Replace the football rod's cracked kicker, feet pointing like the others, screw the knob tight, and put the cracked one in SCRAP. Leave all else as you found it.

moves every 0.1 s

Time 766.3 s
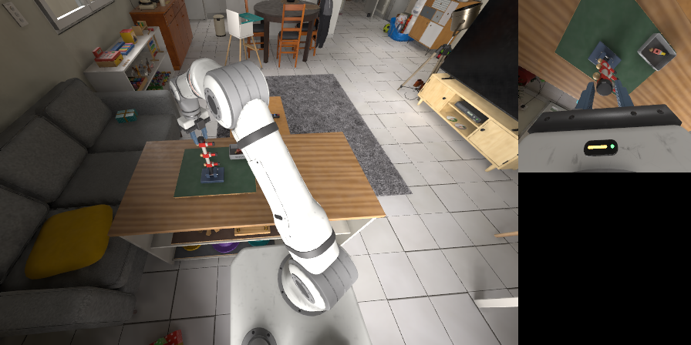C553 R438636400500600500567500574037e488545329

R500500499500488500500
R500500500500476500500
R501500500500462500500
R501500500500452500500
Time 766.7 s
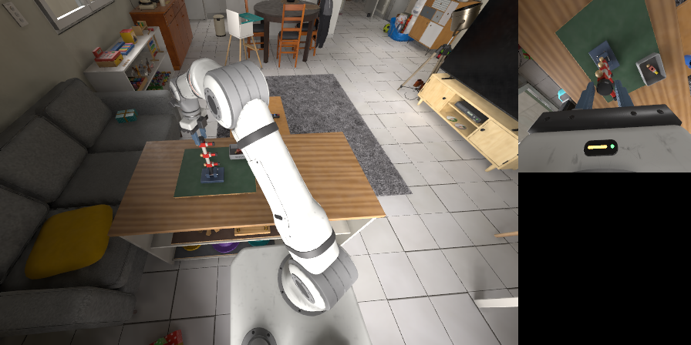C553 R438637400500600500529500596037e488545329

R500499500500447500500
R500499500500445500500
R500500500500445500500
R500500500500445501500
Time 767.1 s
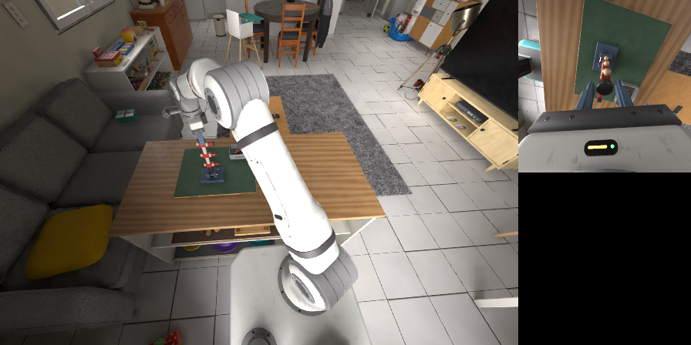C553 R438636400500600500460500592037e488545329

R500500500500445501500
R500499500500445500500
R500499499500445500500
R500500499500445500500
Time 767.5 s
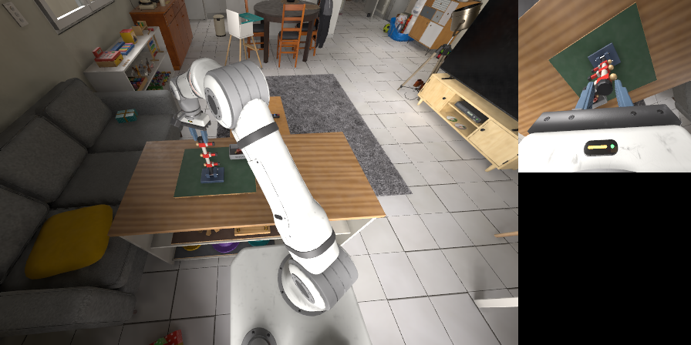C553 R438636400500600500403500523037e488545329

R500500500501446500500
R500500500501446500500
R500500500500445500500
R500500500500445500500
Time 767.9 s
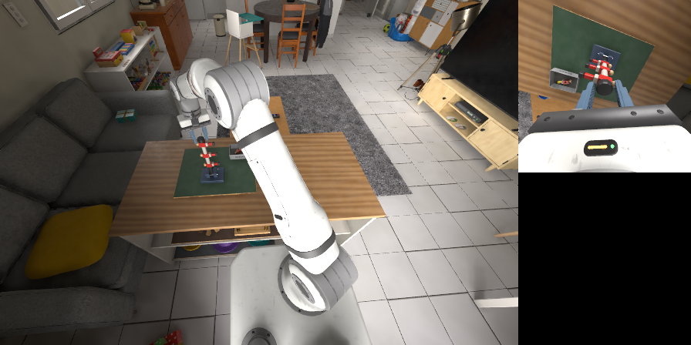C553 R438636400500600500416500445037e488545329

R501500500500445500500
R501499499500445500500
R500499500500445500500
R500500500500445500500
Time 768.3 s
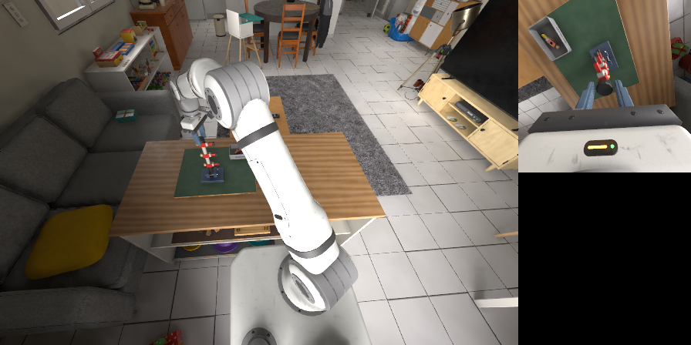C553 R438636400500600500483500401037e488545329

R500500500501445500500
R500500500501446501500
R500499500500446500500
R500500500500445500500
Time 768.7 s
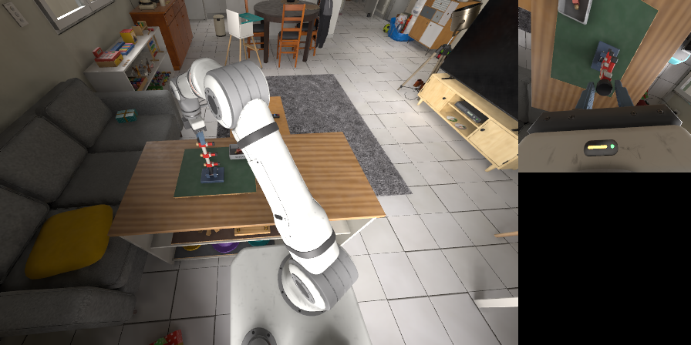C553 R438636400500600500551500414037e488545329

R500500500500445500500
R500500499500445500500
R500499500501445500500
R500500500501447501500
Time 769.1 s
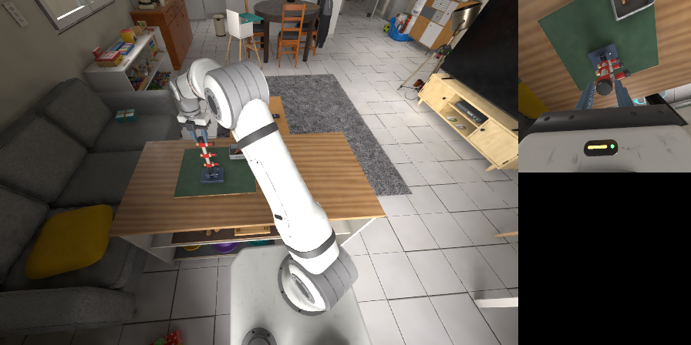C553 R438636400500600500599500489037e488545329

R500500500500457500500
R500500500500468500482
R500500500500479500500
R501499499500488500500
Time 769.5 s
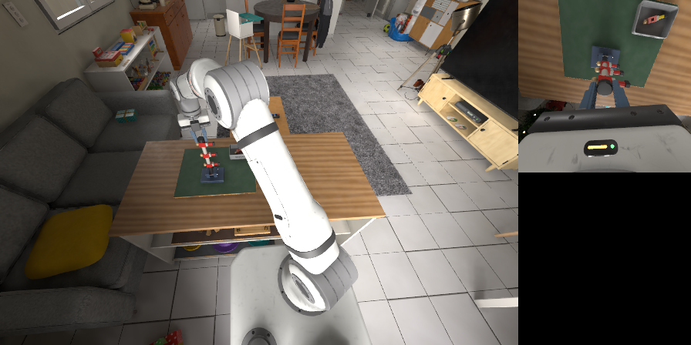C553 R438637400500600500595500530029e488545329

R501499500500495500500
hold
R501499500500500500500
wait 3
R501499500500511500500
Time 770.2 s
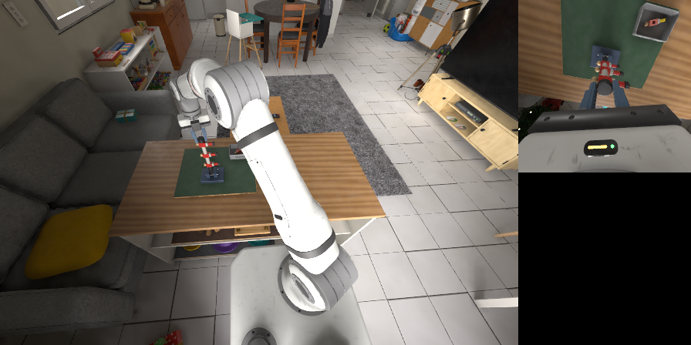C553 R438637400500600500594500534028e488545329

R501499500500525500500
R501499500500540500500
R501499500500550500500
R501499500500555500500
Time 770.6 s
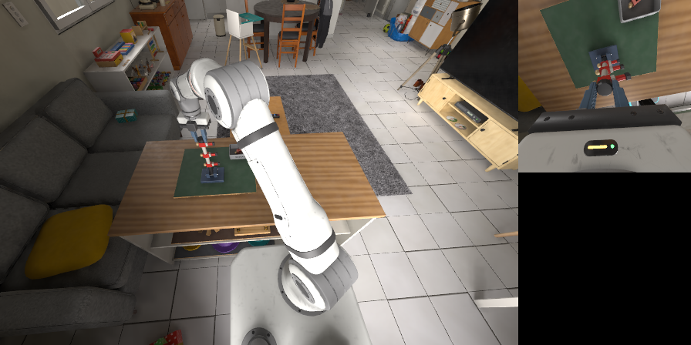C553 R438637400500600500598500482028e488545329

R501499500500557500500
R501499500499557500500
R501499500499557500500
R501499499499557500500
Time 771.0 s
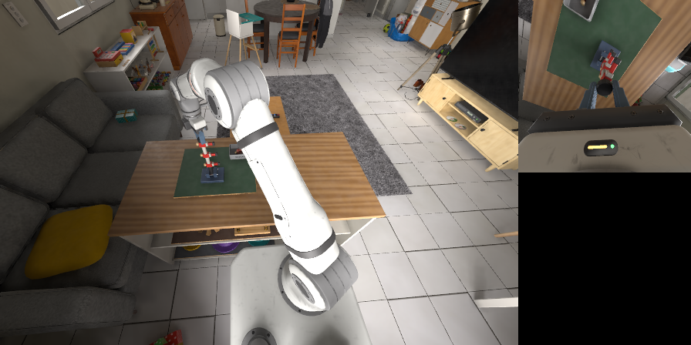C553 R438637400500600500553500415028e488545329

R501499499500556500500
R501499500499556500500
R501499500499557500500
R501499499499557500500
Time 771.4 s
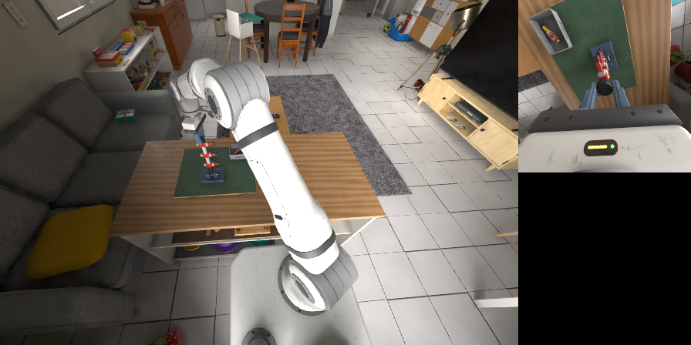C553 R438637400500600500483500401028e488545329

R501499499499556500500
R500499499499556500500
R500499499499557500500
R501499499499557500500
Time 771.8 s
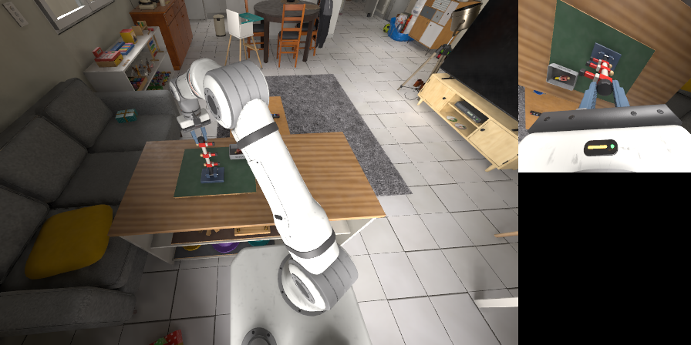C553 R438637400501600501410501456028e488545329

R500499499499556501500
R500499499499556501500
R500499499499556501500
R500499499499556501500
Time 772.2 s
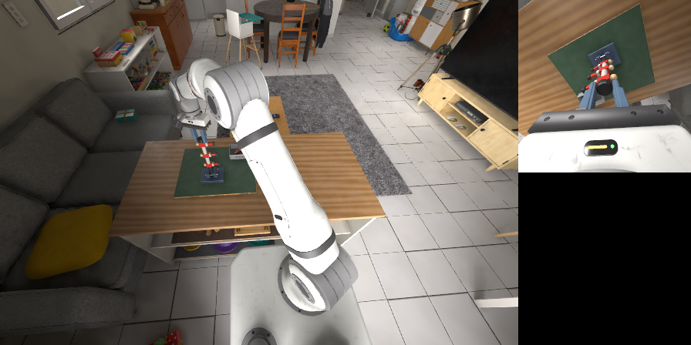C553 R438637400501600500404501527028e488545329

R500499500500556501500
R500499500500556501500
R500499500500556500500
R500499499500556500500
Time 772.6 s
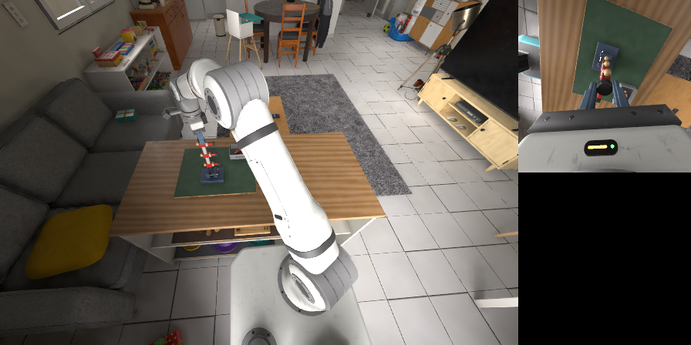C553 R438637400501600500465500594028e488545329

R500499499500556500500
R500499500500555500500
R500499500500554500500
R500499500500544500500
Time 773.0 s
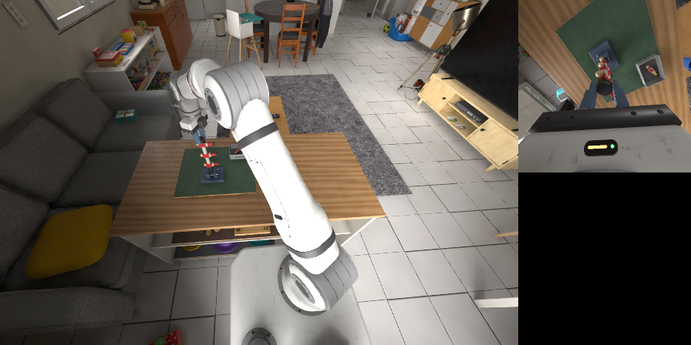C553 R438637400500600500545500589028e488545329

R500499499500532500510
R500499499500517500509
R501499500500506500500
R501500500
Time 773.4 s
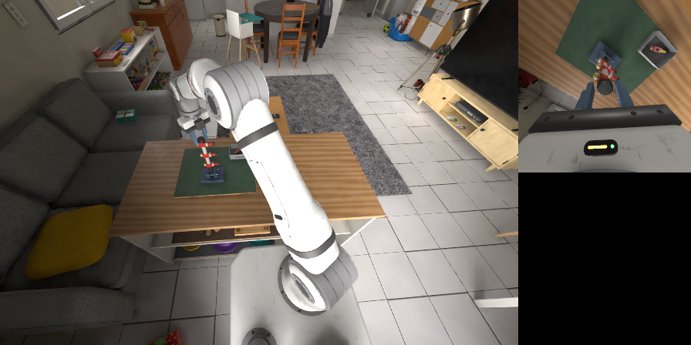C553 R438637400500600500570500572037e488545329

R500500500500498500500
R500500500500488500500
R500500500500476500500
R500500500500462500500
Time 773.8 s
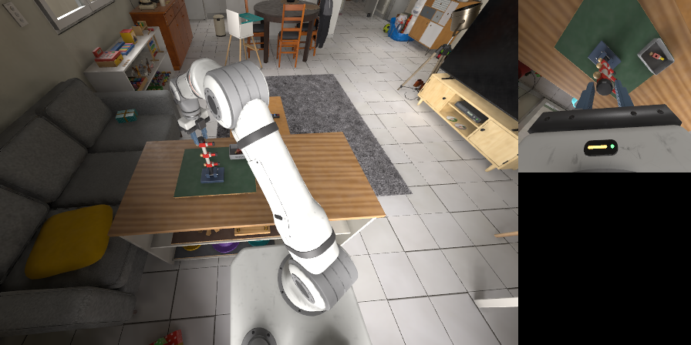C553 R438637400500600500556500583037e488545329

R500500500500451500500
R500500499500446500500
R500500499500445500500
R500499500500445501500
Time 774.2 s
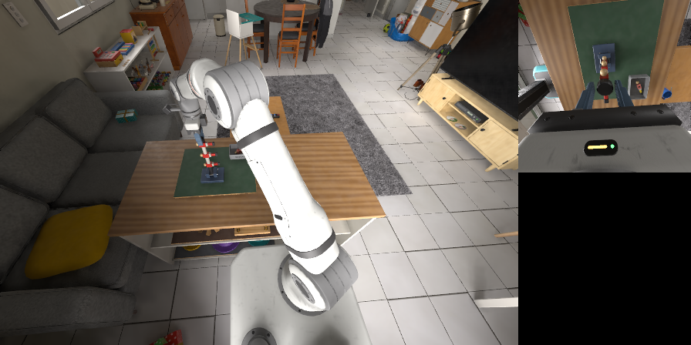C553 R438637400500600500482500598037e488545329

R500499500500445501500
R501500500500445500500
R500500500500445500500
R500500500500445500500
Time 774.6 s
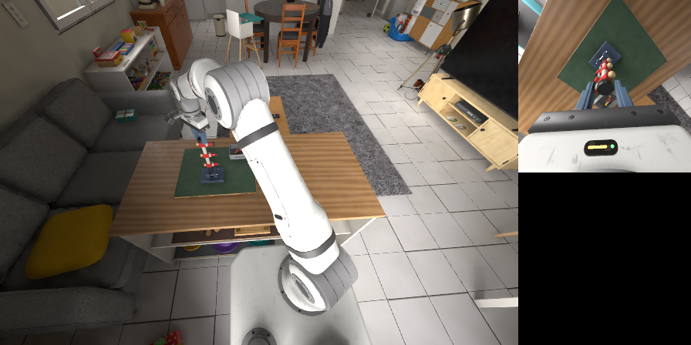C553 R438637400500600500416500554037e488545329

R500500500501445500500
R500500500501444500500
R500499499500444500500
R500499500500445500500
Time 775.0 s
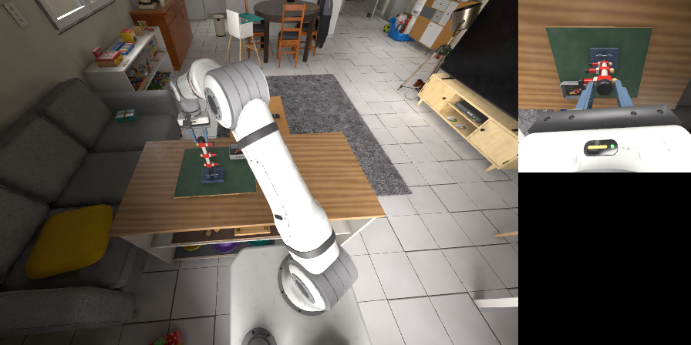C553 R438637400500600500403500474037e488545329

R500500500500445500500
R500500500500445500500
R500500500500445500500
R501500500500445500500
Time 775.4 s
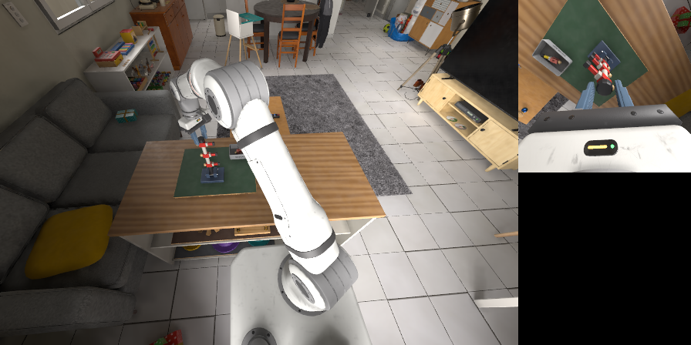C553 R438637400500600500453500412037e488545329

R501500500501445500500
R500499500501445500500
R500499499500445500500
R500500499500445500500
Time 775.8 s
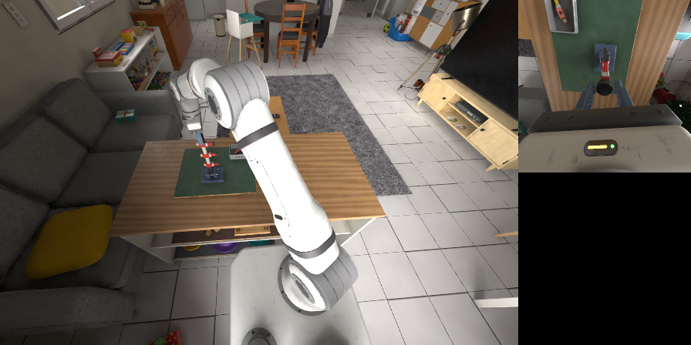C553 R438637400500600500532500405037e488545329

R500500500500445500500
R500499500500445500500
R500500500500445500500
R500500500500445501500
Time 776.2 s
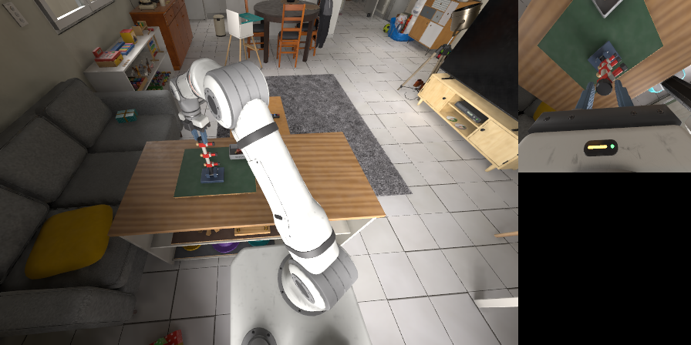C553 R438637400500600500587500450037e488545329

R500500500500446501500
R500499500501456500500
R500499500501468500482
R500500499500479500500
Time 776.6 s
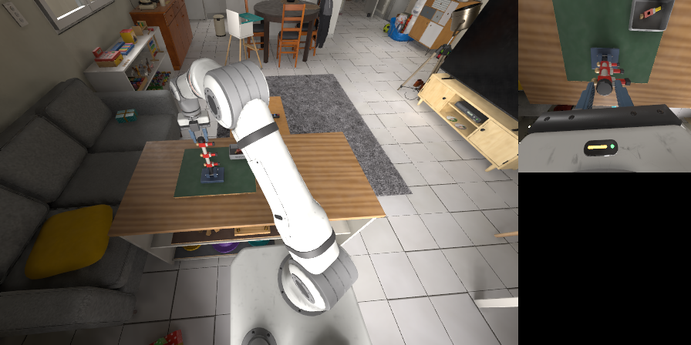C553 R438637400500600500597500524037e488545329

R500500500500488500500
R500500500500494500500
hold
hold
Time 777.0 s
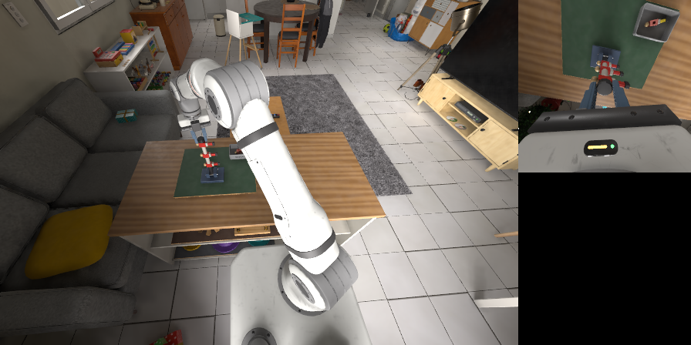C553 R438637400500600500594500535028e488545329

hold
hold
R500500500500512500500
R500500500500526500500
R500500500500539500500
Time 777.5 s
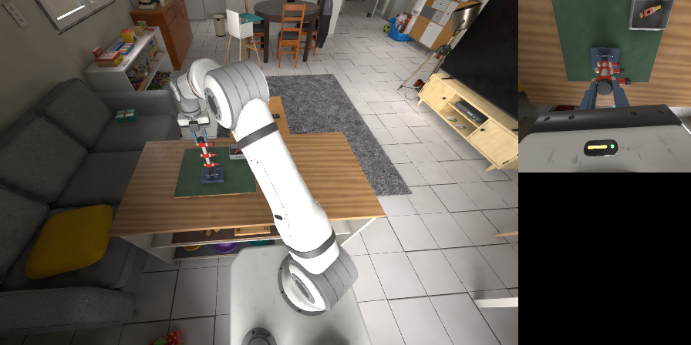C553 R438637400500600500599500510028e488545329

R500500500500549500500
R501500500500555500500
R501500500499556500500
R501500500499556500500
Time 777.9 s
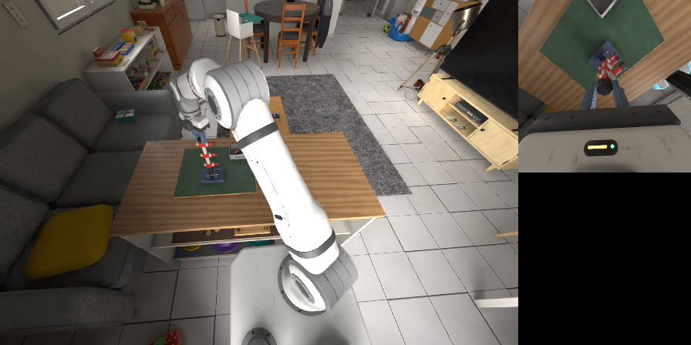C553 R438637400500600500576500435028e488545329

R501500500499556500500
R501500500499556500500
R501500500499556500500
R501500500499556500500
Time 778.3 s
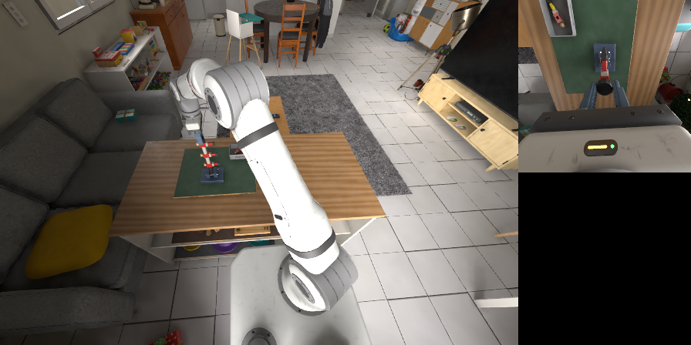C553 R438637400500600501503501400028e488545329

R501500499499556500500
R501500499499556500500
R501500499499556500500
R501500499499556500500
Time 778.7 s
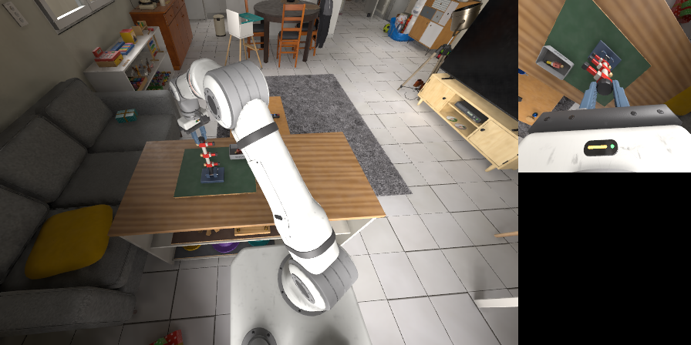C553 R438637400500600501436501423028e488545329

R501500499499556500500
R501500499499556501500
R501500499499556501500
R501500499499556501500
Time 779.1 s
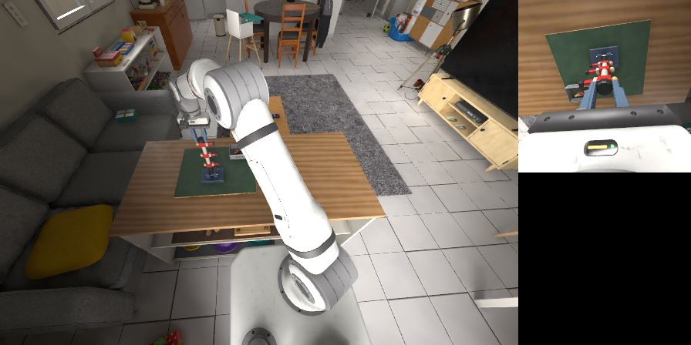C553 R438637400501600501400501507028e488545329

R500500499499556501500
R500500499499556501500
R500500499500556501500
R500500499500556501500
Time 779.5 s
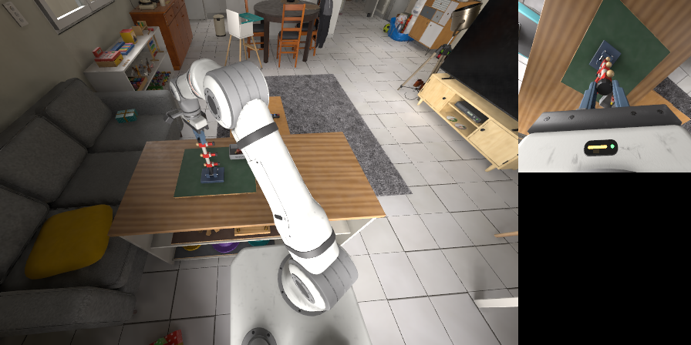C553 R438637400501600500430500572028e488545329

R500500499500556501500
R500500499500556501500
R500500499500556500500
R500500499500555500500
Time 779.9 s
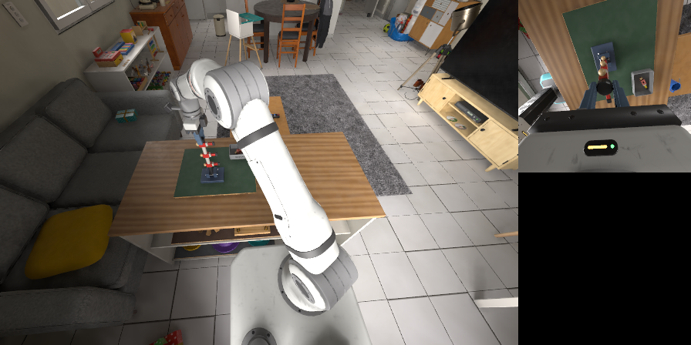C553 R438637400500600500516500599028e488545329

R500500500500554500500
R500500500500544500500
R500500500500532500510
R500500500500518500509
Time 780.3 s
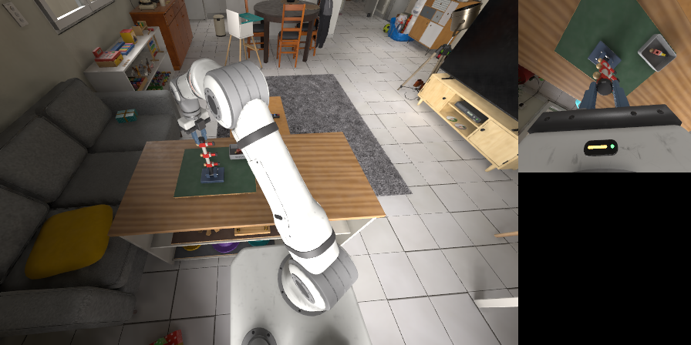C553 R438637400500600500568500573028e488545329

hold
hold
R500500500500498500500
R500500500500488500500
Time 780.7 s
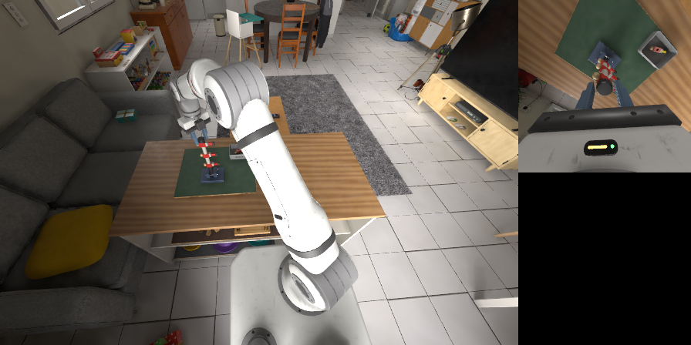C553 R438637400500600500568500574037e488545329

R500499500500476500500
R500499500500462500500
R500499499500451500500
R500500499500446501500
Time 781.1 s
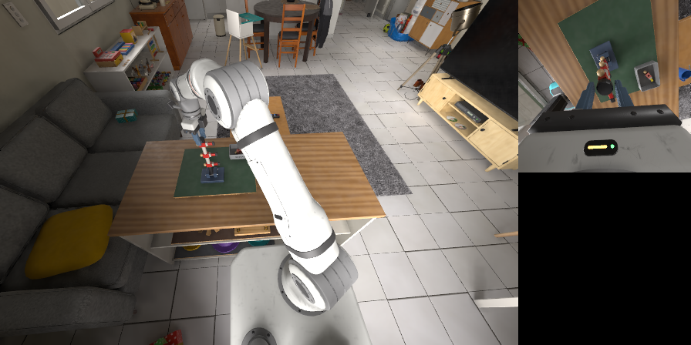C553 R438637400500600500523500597037e488545329

R500500500500445501500
R500500500500445500500
R500500500500445500500
R500500500500445500500
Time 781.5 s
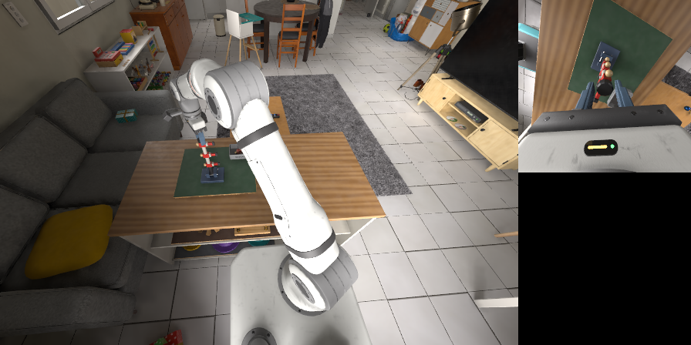C553 R438637400500600500436500577037e488545329

R501499500501446500500
R500499500501445500500
R500499500500445500500
R500500500500445500500
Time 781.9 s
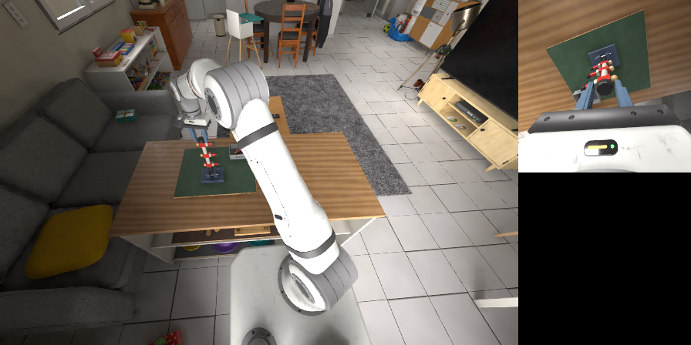C553 R438637400500600500400500506037e488545329

R500500500500445500500
R500500499500445500500
R500500500500445500500
R500500500500445500500
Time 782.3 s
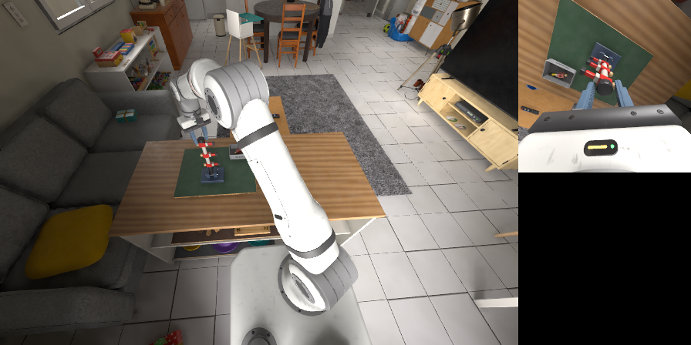C553 R438637400500600500421500439037e488545329

R500499500500447500500
R500499500500457500500
R500500500500468500482
R501500500500479500500
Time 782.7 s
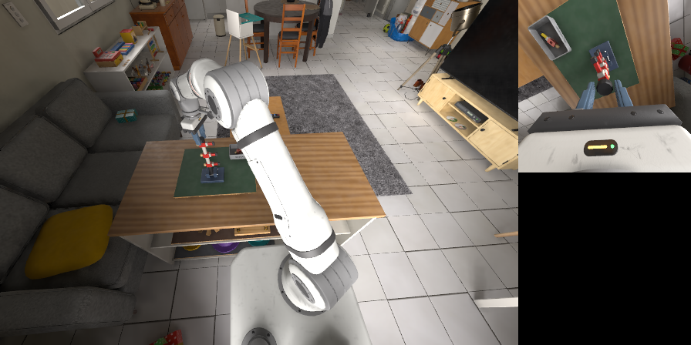C553 R438637400500600500478500403031e488545329

R501500500500488500500
R500500500500495500500
hold
hold
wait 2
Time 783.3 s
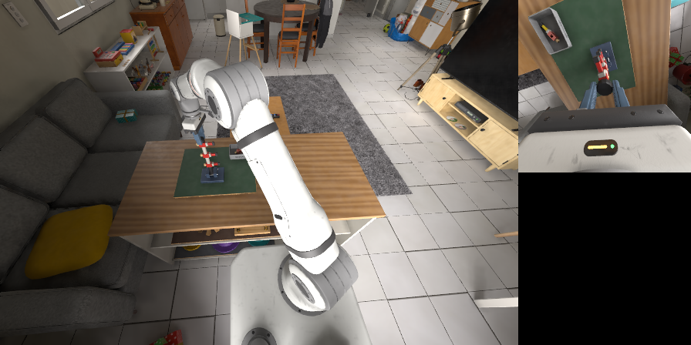C553 R438637400500600500485500401028e488545330

R500500500500511500500
R500500500500524500500
R500501500500538500500
R500501500500549500500
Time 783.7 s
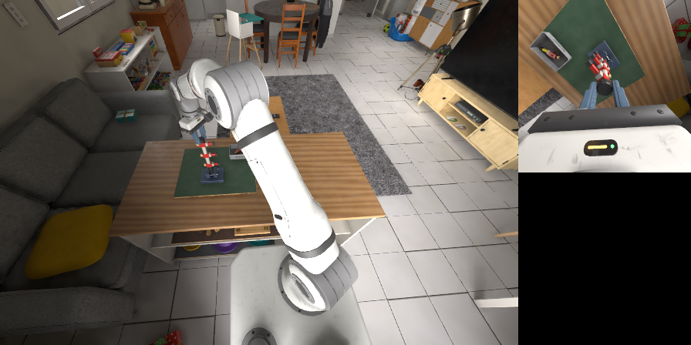C553 R438637400500600500445500416028e488545330

R500502500500553500500
R500502500500554500500
R501503500500555500500
R501503500500555500500
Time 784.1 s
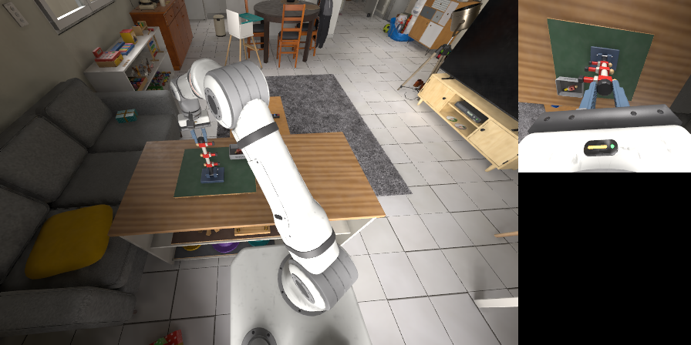C553 R438637400500600500402500482028e488545330

R501503500500554500500
R501503500499552500500
R501503500499543500500
R501503500499534500500
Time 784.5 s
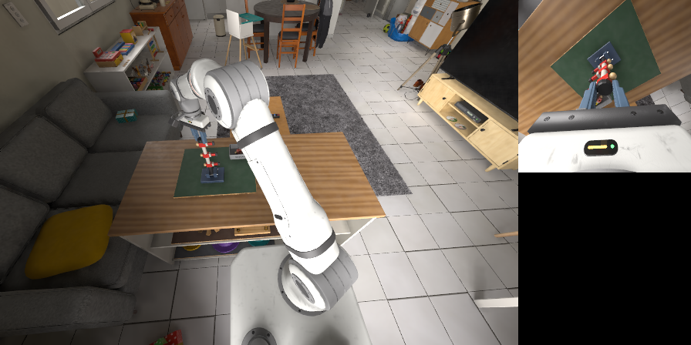C553 R438637400500600500413500549028e488545329

R501503500499529500500
R501503500499527500500
R501503500499526500500
R501503500499527500500
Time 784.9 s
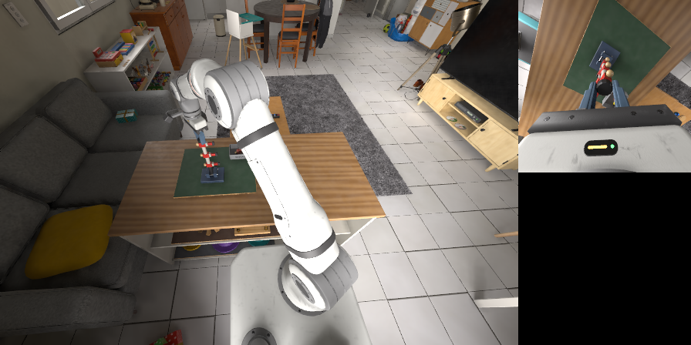C553 R438637400500600500440500580028e488545330

R501503500499527500500
R501503500499527500500
R501503500499527500500
R501503500499526500500
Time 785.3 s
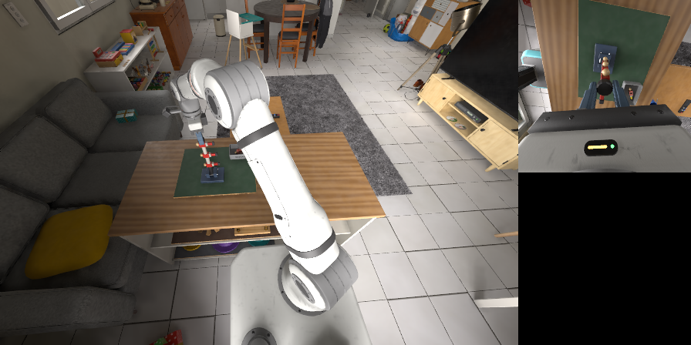C553 R438637400499600500475500597028e488545330

R501503500499520499500
R501503500500514499500
R501503500500511500500
R500500500500497500500
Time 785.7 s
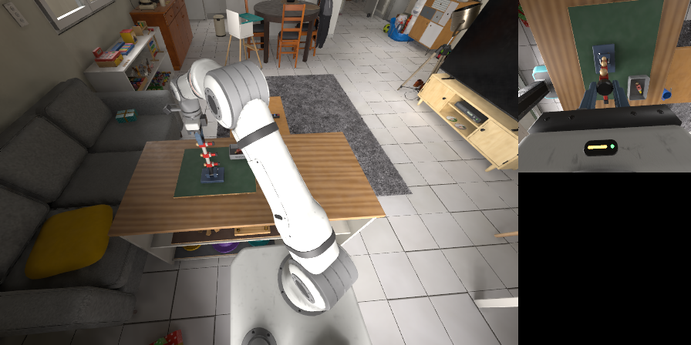C553 R438637400500600500492500600028e488545330

hold
hold
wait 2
R500500500500498500516
hold
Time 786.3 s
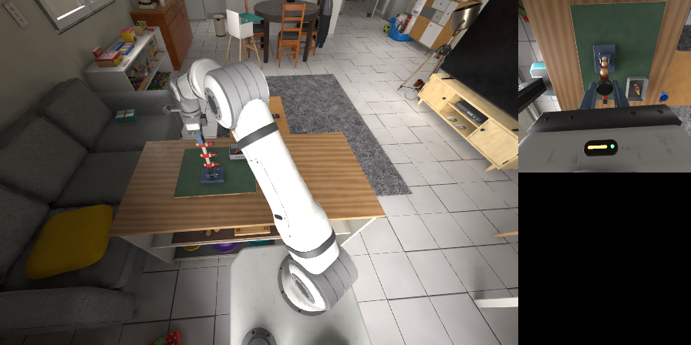C553 R438637400500600500487500599028e488545329

hold
hold
hold
hold
R500498500
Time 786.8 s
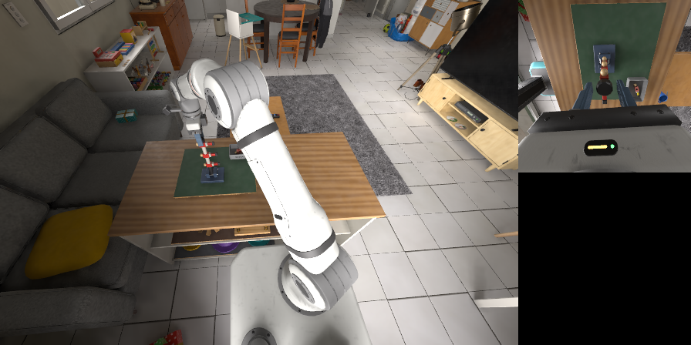C553 R438637400500600500486500599044e488545329

R500494500
R500487500
R500477500
R502470497500500500516
